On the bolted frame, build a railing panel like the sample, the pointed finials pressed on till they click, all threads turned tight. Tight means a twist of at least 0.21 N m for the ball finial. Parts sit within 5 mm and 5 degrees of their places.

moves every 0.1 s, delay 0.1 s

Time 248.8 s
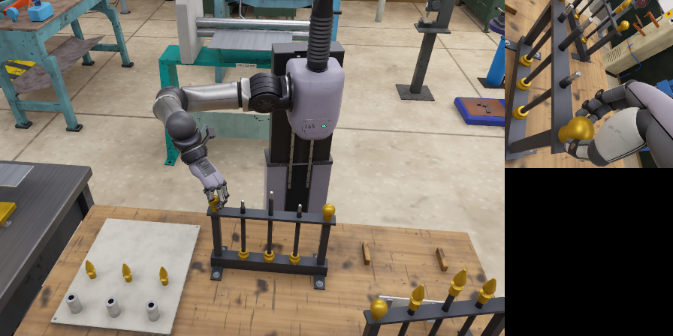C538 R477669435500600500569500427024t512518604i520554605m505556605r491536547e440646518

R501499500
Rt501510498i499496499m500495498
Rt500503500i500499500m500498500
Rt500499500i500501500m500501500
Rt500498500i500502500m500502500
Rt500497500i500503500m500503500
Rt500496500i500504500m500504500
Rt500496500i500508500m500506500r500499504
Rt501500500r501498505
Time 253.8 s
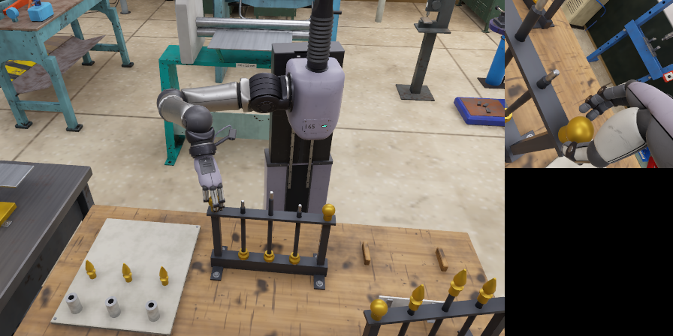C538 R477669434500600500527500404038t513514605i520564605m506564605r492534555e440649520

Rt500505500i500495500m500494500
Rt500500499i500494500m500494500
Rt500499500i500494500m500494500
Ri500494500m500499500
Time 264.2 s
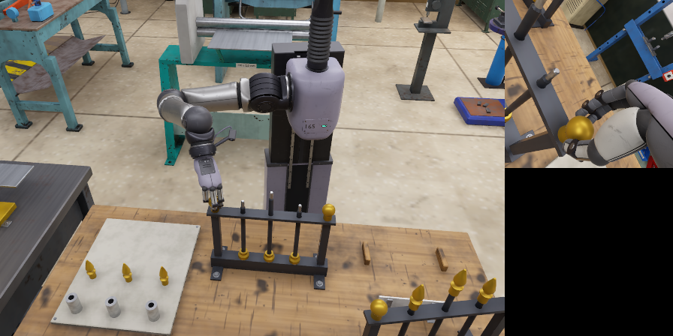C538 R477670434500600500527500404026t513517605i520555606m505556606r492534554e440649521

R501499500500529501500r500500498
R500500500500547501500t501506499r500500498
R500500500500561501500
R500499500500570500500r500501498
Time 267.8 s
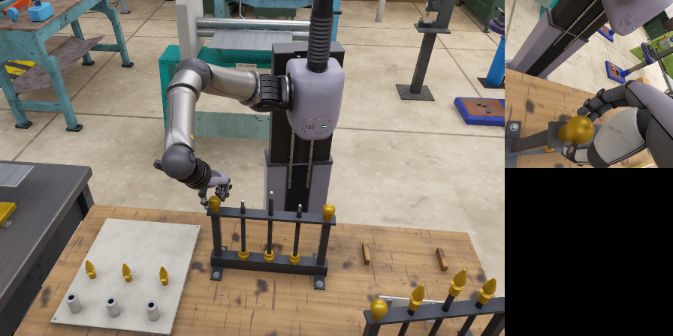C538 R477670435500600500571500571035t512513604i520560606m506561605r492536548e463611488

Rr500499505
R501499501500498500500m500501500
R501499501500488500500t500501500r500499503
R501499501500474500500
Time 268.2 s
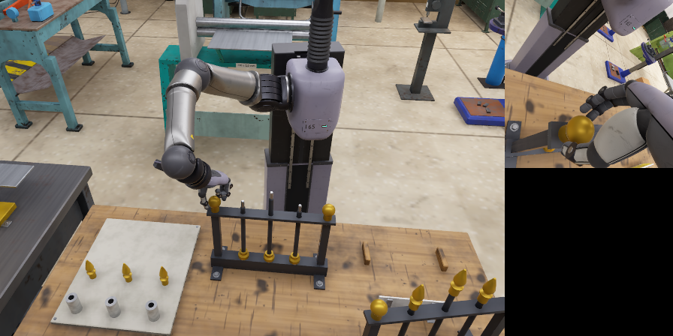C538 R477670435500600500571500571038t513514604i520565605m506564605r492534554e463611488

R500499500500457500500i500499500r500500501
R500499500500444500500
R500499500501436500500
R500499500501432501500
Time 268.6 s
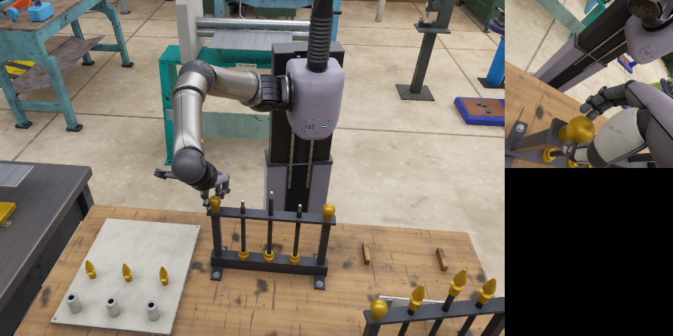C538 R476670435500600499540501592037t513514604i519564605m506564605r492534555e466611484

R501499500501431501500e520480498
R500499500500431500500e518474505
R500498500501431500500
R500498500501430500500
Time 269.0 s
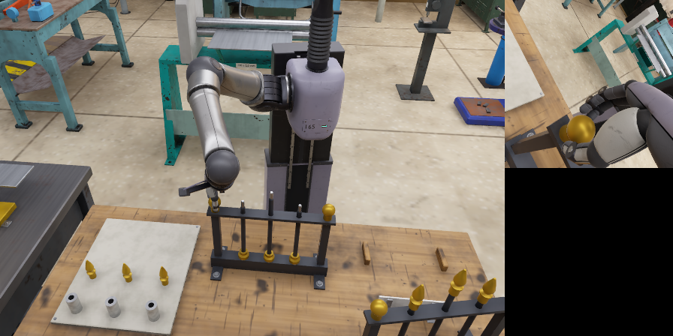C538 R476670435500600500478500598037t513514604i519564605m506564605r492534555e472607483

R500499500501430500500
R501499499500430500500
R501499499500430500500
R502499499500430500500e466504537
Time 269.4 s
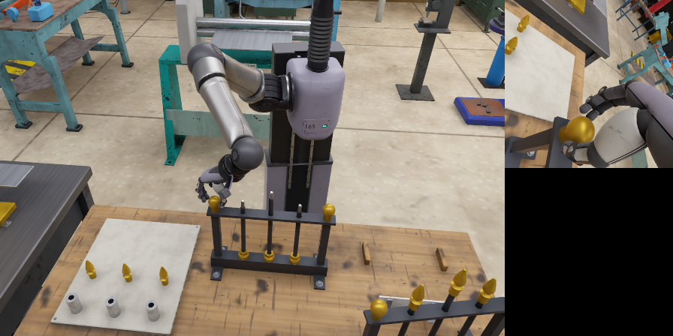C538 R476670435500600500417500556037t513514604i519564605m506564605r492534555e471601489

R503499500500430500500
R503499500500430500500e452529543
R504499500500430500500e443557543
R504499500500432501500e441585539
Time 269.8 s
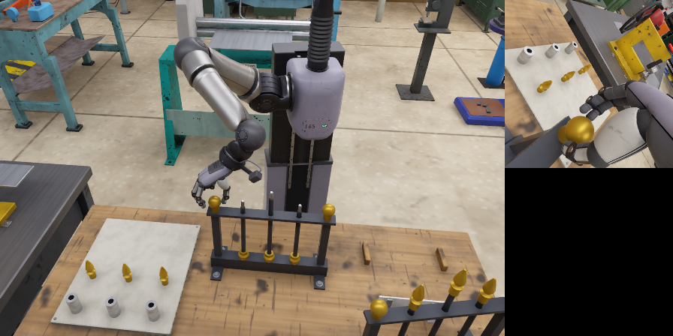C538 R476670434501600500403501475037t513514604i519564605m506564605r492534555e459604501

R504499499499439501500e451597532
R502499499499450501500e467587525
R500499500499467501500
R499499501499482501500
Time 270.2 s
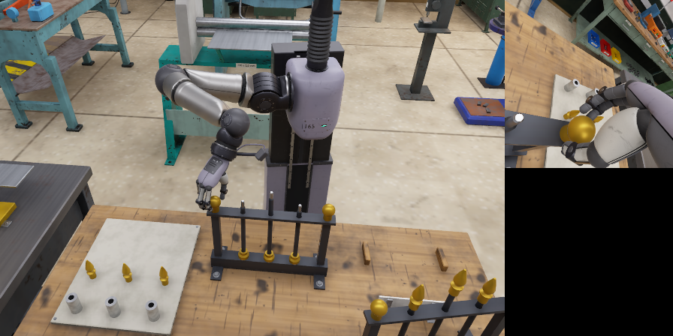C538 R477670434501600501436501424037t513514604i519564605m506564605r492534555e443629512

R500499501
hold
hold
hold
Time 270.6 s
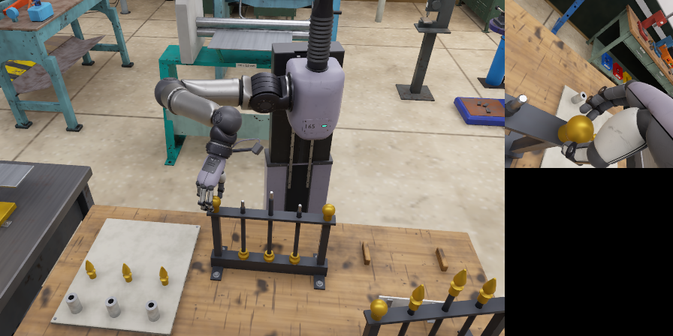C538 R476670434500600500454500411037t513514604i519564605m506564605r492534555e441637515

Rt500504500i500497500m500495499
Rt500505500i500496500m500495499
Rm500495500
Rt500499500i500496500m500496500
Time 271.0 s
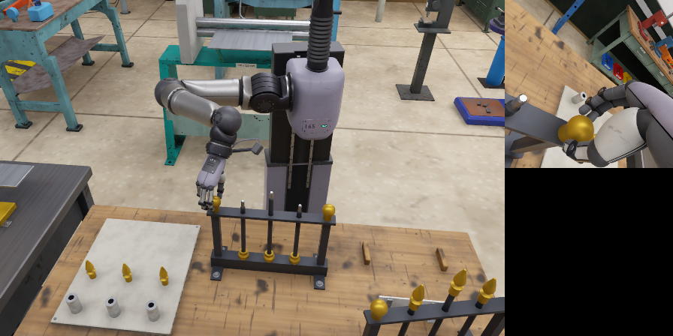C538 R476670434500600500454500411031t513517604i519561605m506560605r492534555e441638515

Ri500496500m500496500
Rm500495500
Ri500496500m500501500
Ri500496500
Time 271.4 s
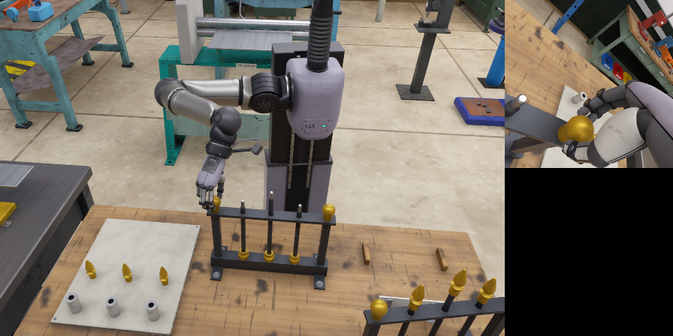C538 R476670434500600500454500411029t513515604i520557605m506557605r492534555e441637515

hold
Rt501509499i500497499m500495499
Rt502523494i499491497m499488496r500500498
Rt502525493i499489496m499487495
R501499500500501500500t503529490i498486495m499486494r500500497
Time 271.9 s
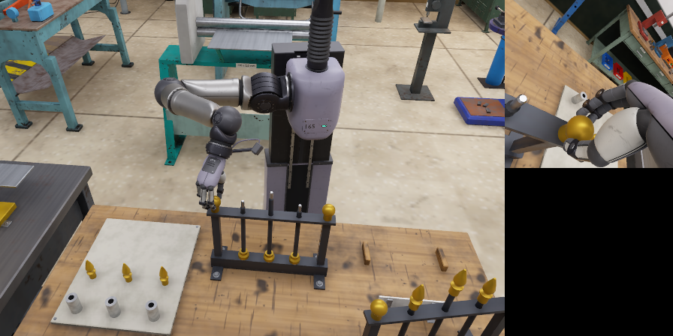C538 R476670434500600500454500411026t513518604i520555605m505556605r492534555e441637515

R501499500500508500500t504532487i498484494m499484493
R500499500500518500500t504534486i497483494m500483493r500500498e504485490
R500499500500529500500t504536485i497481493m500481492r500500498
R500499500500537500500r500500498e512470476
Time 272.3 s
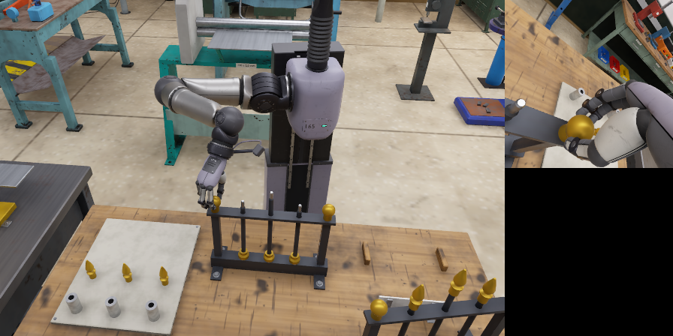C538 R476670434500600500445500416023t513519604i520555605m505556605r492534552e442635514

R501499500500537500500r500500498
R501499500500533501500
R501499500500522501500t506537484i497483493r500500498
hold
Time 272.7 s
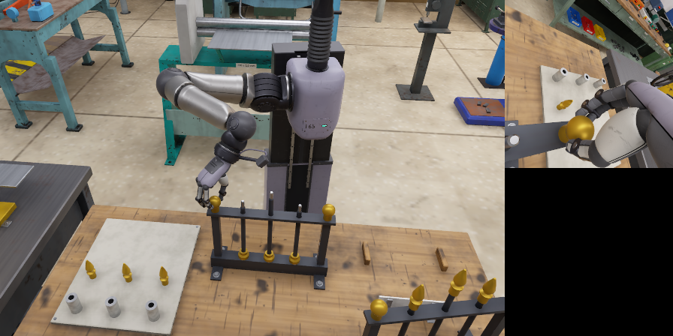C538 R476670434500600500420500439023t510519604i521553605m507556605r492534550e445626506

Rt509541480i496481492m497478489r500501498
Rt511544476i495479490m497476487
Rt512547471i495477489m497474485
Rr500501499
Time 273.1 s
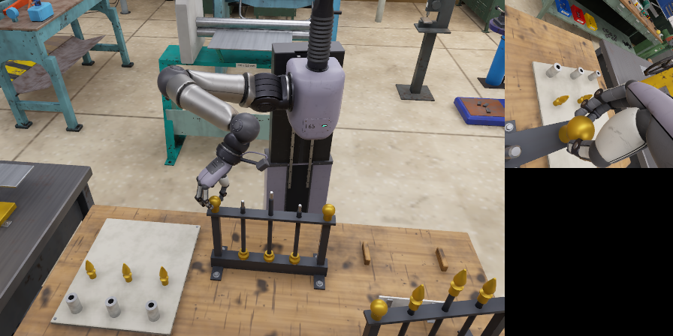C538 R476670434500600501415500448023t509519604i522553605m506556605r492535548e447624504

R500499501499502500500t512547471
R500499501500512500500
R499499501500523500500
R500499501500531500500
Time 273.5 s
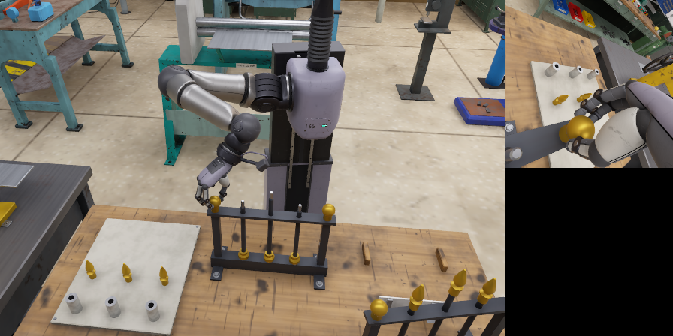C538 R476670434500600500412500453022t510520604i522552605m504556605r492536547e447623504

R500499501500533500500
R500499501500526501500
R500499502t514547471i494477489m499473485
hold
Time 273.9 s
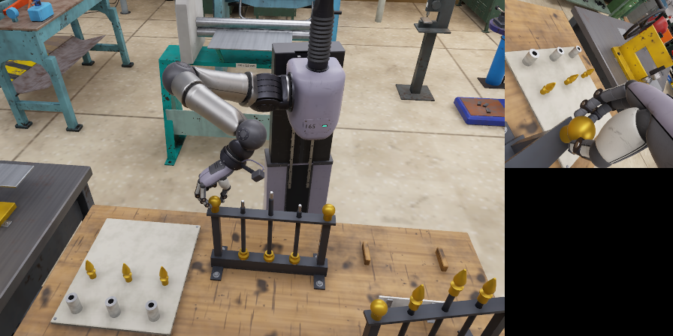C538 R476670434500600500402500479021t508520604i522552604m505556605r492536547e452618498

hold
hold
R500499502500501500500t517547470i494477488m498473484
R500499502500502500500
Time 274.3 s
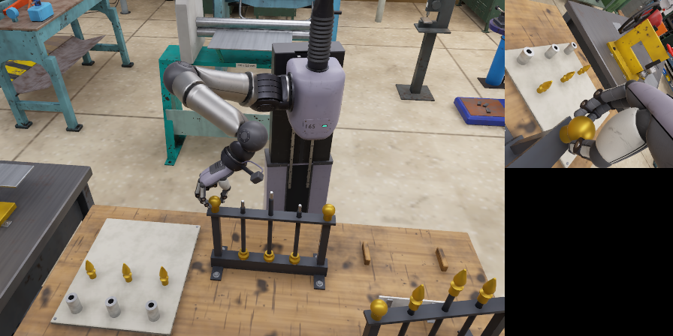C538 R476670434500600500401500485021t507520604i522551605m506556606r492536547e453617497

R500499502500508500500e506491498
R500499503500514500500t508545471e511485495
R503498506500519500500t495533478i495479490m499473486e516480493
R508496506499520500500t493514492e518480491
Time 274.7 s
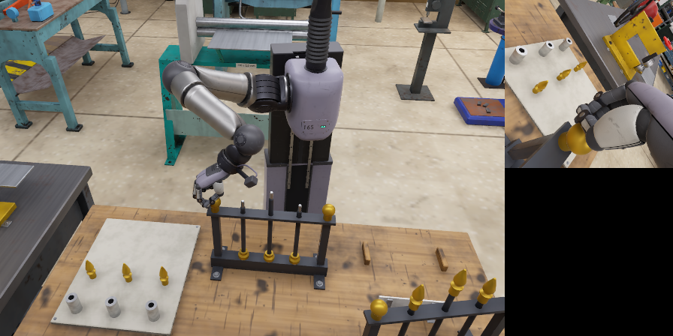C538 R474671433500600501400500491000t526549591i519545602m504548602r492536547e454616496

R510496504500515500500i497481491m499480489e514485493
Rt494516489i496479489m498477486
Ri496478488m498475485
Rt494517487i496478488m498475485
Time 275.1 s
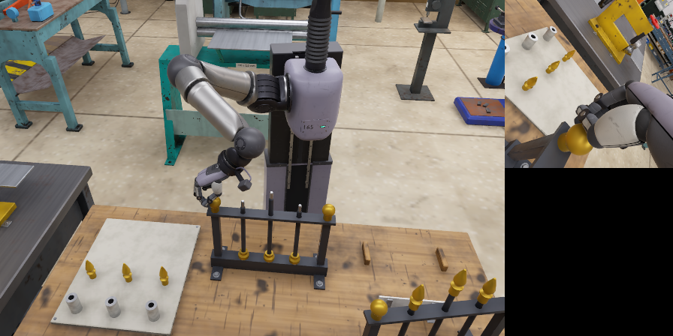C538 R474670434499600500400499510000t526550593i518544603m505547604r492536547e459611494

Rt494518486i496478488
R505497502500500501500t494515488i496480489m498477485r500501499
Rt493510493i496483491m498479488r500501498
R505498502t492504498i497487493m498483491
Rt490498503i497493496m499487494r499501498
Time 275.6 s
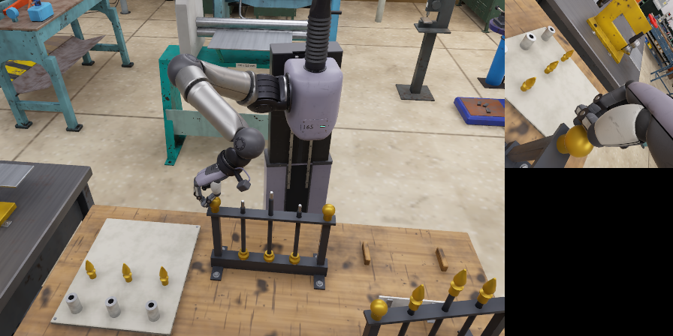C538 R473670433499600500401499510000t527550594i519543603m505545605r492537546e459610494

Rt488493505i496498499m499491496
Rt489488506i497503502m499494498
Rt494484506i500505502m501496498r501500500
Rt493475506i501513503m500507499r501499504
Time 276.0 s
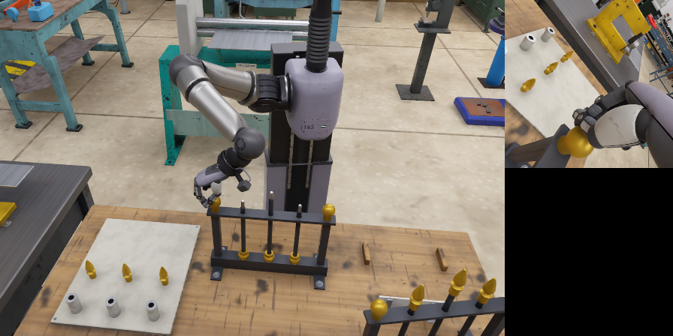C538 R473670433498600500401498510000t525545597i517543603m505547606r491537545e459610494

Rt492469505i501523502m500516499r501496507
Rt491469505i501522501m500518499r500497510
R506500503500499499500t489466505i501514500
R507501504t487464504
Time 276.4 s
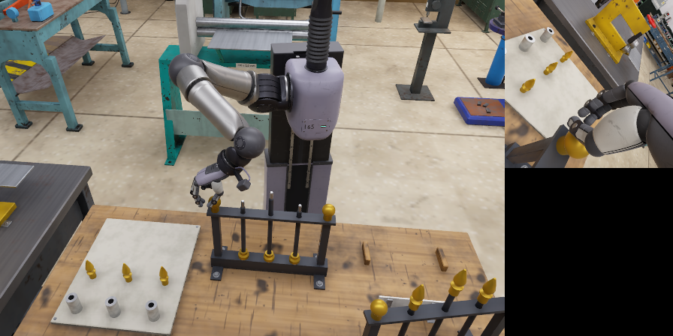C538 R473669433498600500401498511009t524536599i518559606m505557605r492534549e459610494

Rt485462503
Rt483469499i501499499
Rt493496499
Rt501510501
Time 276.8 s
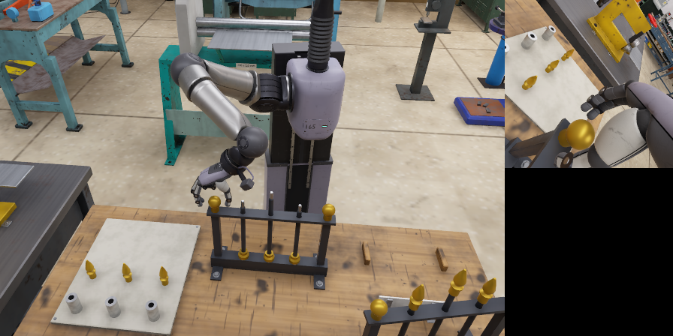C538 R475670434499600500401499510053t513502604i519568606m506567605r492533555e459611494

Rt504515502
Rt504511501i500499500
Rt502506500
Rt501503500
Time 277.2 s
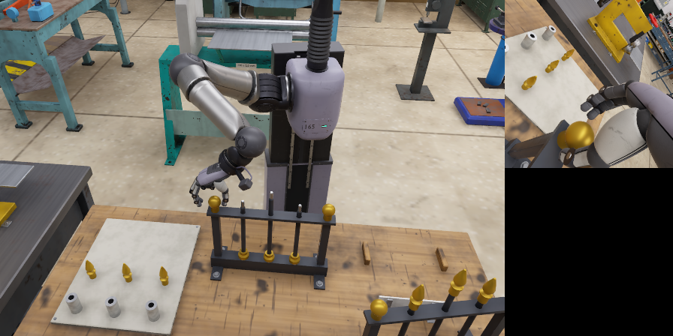C538 R474670434499600500400499510045t512509604i520567605m506567605r492533555e459611494

hold
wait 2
Rt501511499i500495500m500494499
Rt502526494i499487498m499487497r500500498
Rt504539487i499481496m499481494
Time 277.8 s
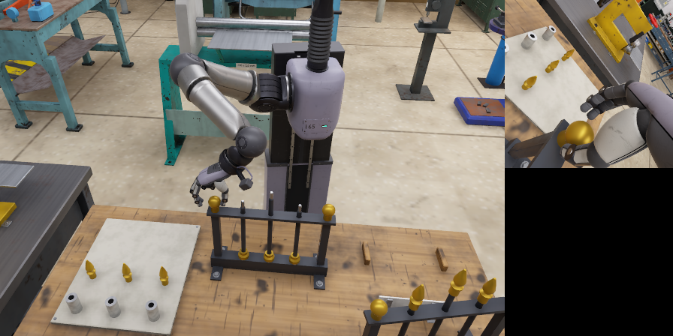C538 R475670434499600500400499510041t512512604i520566605m505566605r492533555e459611494

R500499501500499500500t500499500i500502500m500503501r500500501
R498499501500494500500
R497499501500488500500t499494501i501512502m501509503
R500499500500482500500t499496500i501505501m500504501
